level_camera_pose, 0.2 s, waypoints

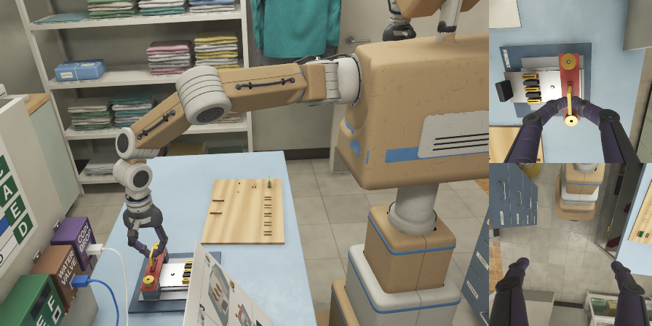R 457 387 1211, 0 100 0, -99 0 -10, 126, tips 0 -74 146, 0 74 147. L -274 673 728, 0 100 0, -100 0 0, 0, tips 0 7 145, 0 -9 146. Base. Camera 780, -3 50 86, 100 5 0
R614597553500600500401500490126t500500500i500500500 L432668432500600500400500500000t500500500i500500500 B500500500

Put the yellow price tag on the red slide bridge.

L432669432500600500400500500000t500488494i500519491 B500500499
